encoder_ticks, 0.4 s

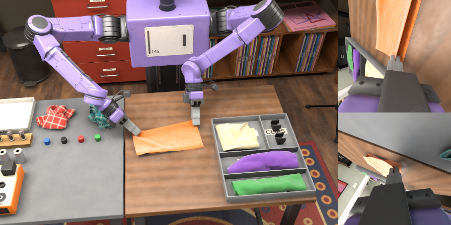R joints 139 62 24 125 -40 -28 96, 447 -159 29, 26 65 -72, -85 -20 -48, 2. L joints 131 23 48 137 -101 -71 57, 418 77 25, 62 -2 -78, -78 -11 -62, 2. Torso joints 617. Base. Camera 1461 -80 1177, -69 4 -72, 8 100 -2
3635,2756,2320,3472,1589,1730,3139,2,3538,2306,2593,3605,895,1240,2701,2,617,0,0,2048

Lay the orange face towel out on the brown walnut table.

3641,2758,2314,3475,1584,1732,3141,3,3541,2305,2594,3607,896,1238,2703,3,617,0,0,2048
